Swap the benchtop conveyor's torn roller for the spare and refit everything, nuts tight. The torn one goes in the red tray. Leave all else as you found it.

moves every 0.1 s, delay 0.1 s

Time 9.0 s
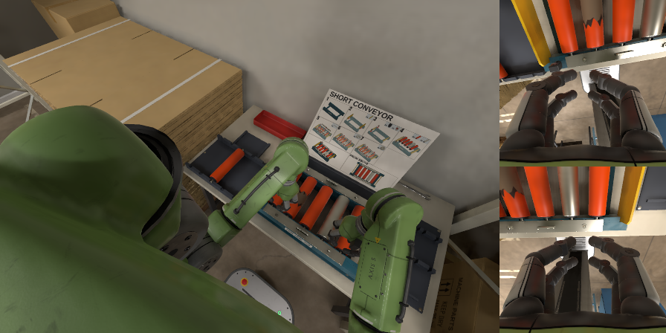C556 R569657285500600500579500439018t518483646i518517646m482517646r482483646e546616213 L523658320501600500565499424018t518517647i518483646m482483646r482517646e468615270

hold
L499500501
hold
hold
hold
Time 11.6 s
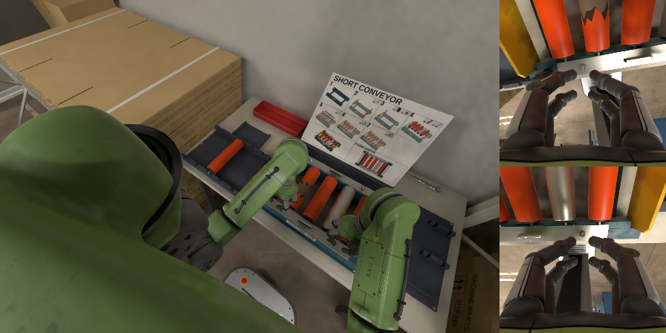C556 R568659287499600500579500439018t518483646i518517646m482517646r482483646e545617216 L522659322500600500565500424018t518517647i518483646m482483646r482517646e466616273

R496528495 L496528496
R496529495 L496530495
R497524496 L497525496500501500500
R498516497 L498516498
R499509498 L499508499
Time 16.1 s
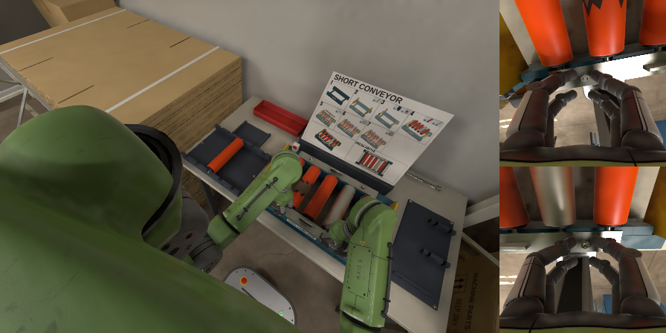C556 R568672287500600500579500439019t518484647i518519647m482517646r482483646e545623216 L523672323500600500564500423018t518518646i518484646m482483646r482517646e466623273

R491500478 L487500480
R477500489t500501500 L476501493
R474501502 L476502507
R490500516t500504499 L493501518i500503500
R509500521t500501500 L512501519
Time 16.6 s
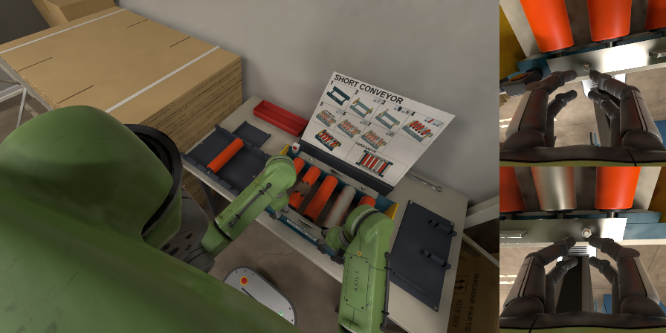C556 R563672285500600500579500439018t519483647i518517646m482517646r482483646e544624211 L517672321501600500564500424018t518517646i518483646m482483646r482517646e462622269

R522500510i500499500 L523501505
R524502496e502499503 L522502491i500499500e505502504
R510501483i500496499e495498483 L506501481t501497500i500499500
R492500478e493499478 L487500480t501499500
R478500489 L477501493
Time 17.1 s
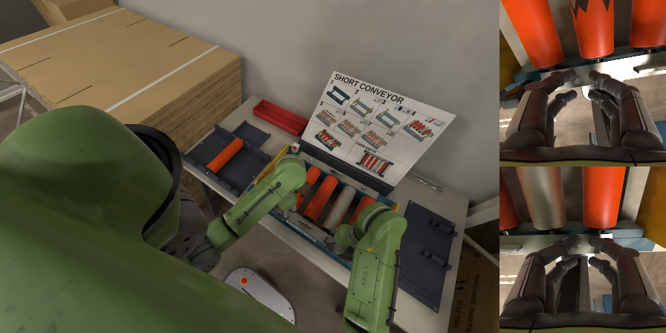C556 R569672283500600500579501439020t520480647i518516646m482517646r482483646e543623212 L523672318500600500565500424020t518516646i518480647m482483646r482517646e464622270

R474501502i500501500 L476502507t500501500i500505499
R490501516t499503499 L493501518i500503500
R509501521t500501499 L512500518
R522500509t500499500 L523501505t500499500i500500501
R524501496t500499500i500494499 L523502491i500499500
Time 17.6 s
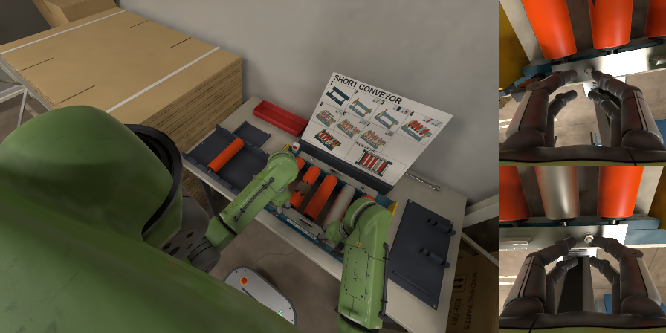C556 R566672289500600500579500439022t518484646i518522647m482517646r482483646e545624217 L521672325500600500564500423021t518521648i518484646m482483646r482517646e465622273

R510501483 L506501481e492500493
R492500479 L487501480t501499500e484501487
R478500489t500501500e495500487 L476501493e487503488
R474501502e500502501 L476501507t500501500e494501494
R489500516t499504499e502501507 L493501518i500503500e510503508
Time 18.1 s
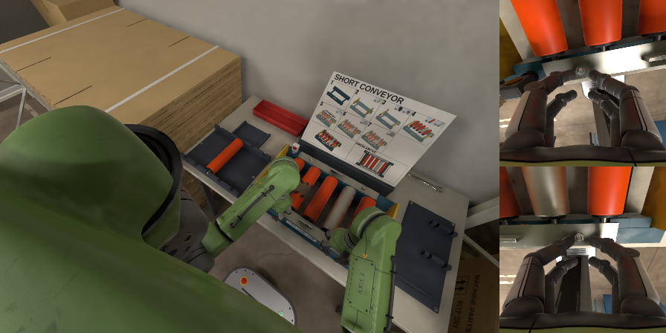C556 R565672282500600500579500439019t519482647i518517646m482517646r482483646e543623209 L518672318500600500564500424018t519516647i518483646m482483646r482517646e461622268

R508500521t500501500 L512501518i500501500
R522500510i500499500 L523501504
R527501498i500494499 L525502492t502495499
R518502492 L515501489t501497499i500499500
hold
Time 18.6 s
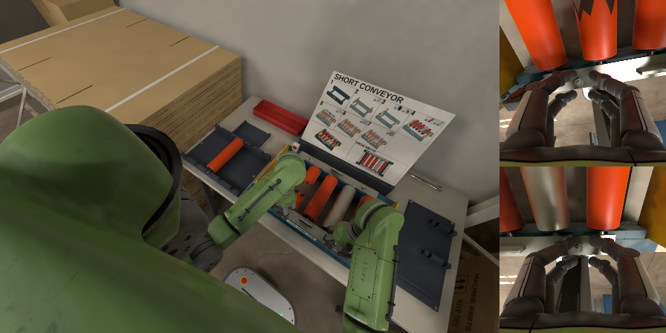C556 R570672285499600500579500439016t519484646i518516646m482517646r482483646e544622214 L524672320500600500564500424016t519515646i518484646m482483646r482517646e465622272

Rt500499500
Ri500502500 Lt500501501i500500501
R498500497 L499501497i500500501
R493500490t499500500 L491501491
R485500484 L482501487
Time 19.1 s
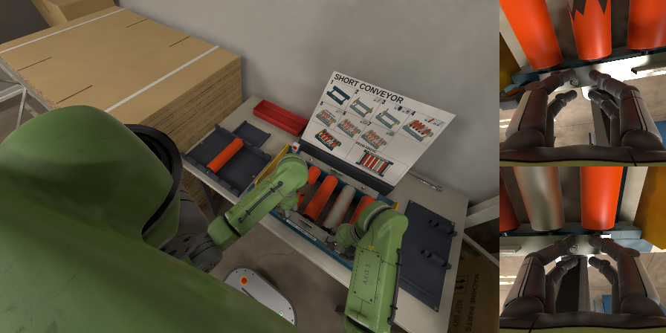C556 R571672285500600500579500439019t519482647i518517646m482517646r482483646e544622214 L525672320500600500565500424019t519516647i518482647m482483646r482517646e465622272

R477501491 L475502496i500503500
R474501503t498506499 L476502507i500506499
R489500516t499504499 L493501517i500503500
R508500520t500501500 L512501518
R522500509i500498500 L523501505i500499500
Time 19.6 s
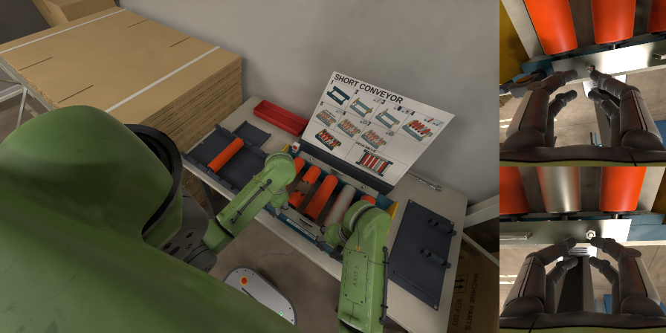C556 R564672287500600500579500439021t518484646i518521647m482517646r482483646e545623214 L518672323500600500564500423019t517519647i518484647m482483646r482517646e464622271

R525501496t501499500i500494499 L523502491
R511501483 L506501481t500498499
R492500479 L487501481
R477500489 L476501494
R474501502 L476501506
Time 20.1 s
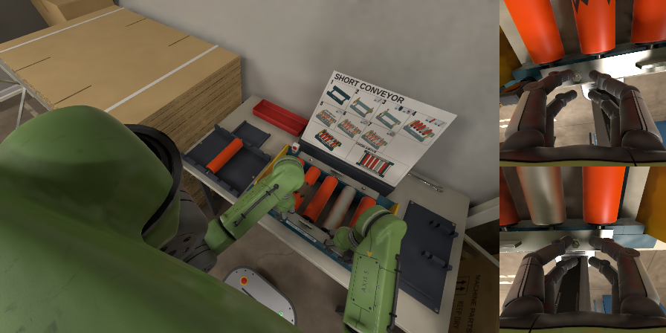C556 R567672281499600500579501439022t520478647i518517646m482517646r482483646e542622209 L520672317500600500564500423021t518516646i518480647m482483646r482517646e462620268

R489500516t499504499 L493501517i500502500
R508500521t499501500 L512501518
R522500510i500499500 L523501505
R526501496i500494499 L523502491i500499500
R511501483 L506501482
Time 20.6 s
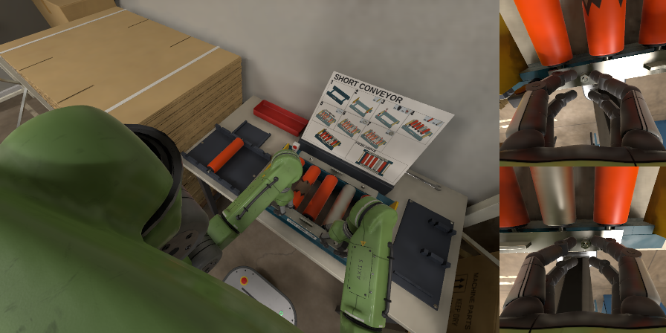C556 R568672288500600500579500439019t518484646i518519647m482517646r482483646e545622216 L523672323500600500564500423017t518517646i518484646m482483646r482517646e466621273

R491500479 L487500481
R477500489t500501500 L476501493i500502500
R474501502t499505499 L476501507i500505499
R490500516t500503499 L493501517i500503500
R509500521t500501500 L512501518
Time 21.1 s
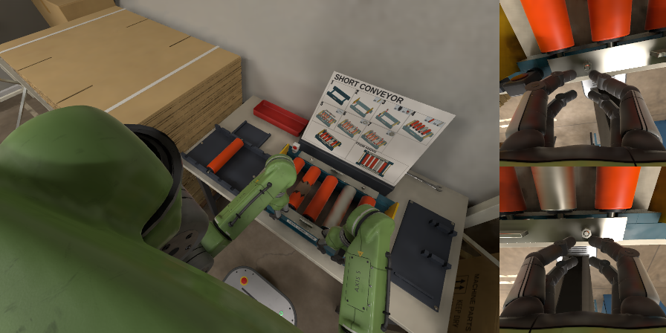C556 R563672285500600500579500439018t518483647i518517646m482517646r482483646e544623211 L517672321501600500565500424018t518516646i518483646m482483646r482517646e462620269

R522500510i500499500 L523501505i500500501
R524502496t500499500 L523502492
R510502483i500497499 L506501482i500499500
R492500478 L487501480
R478500489 L476501493
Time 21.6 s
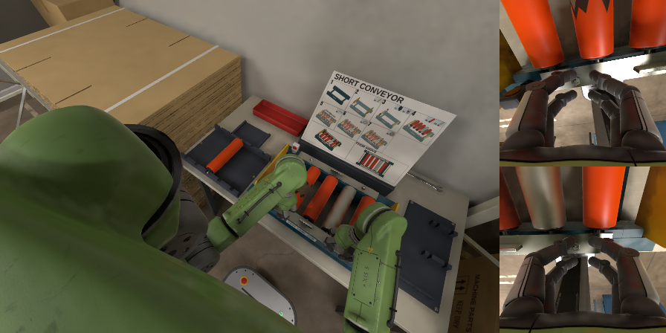C556 R569672283500600500579501439020t519480647i518516646m482517646r482483646e543622211 L523672318500600500565500424020t518517646i518480647m482483646r482517646e464619270

R474501503t498506499 L476501507
R489500516 L493501517i500502500
R509500520t500501500 L512501518
R522500509 L523501505
R525501496i500494499 L523502491
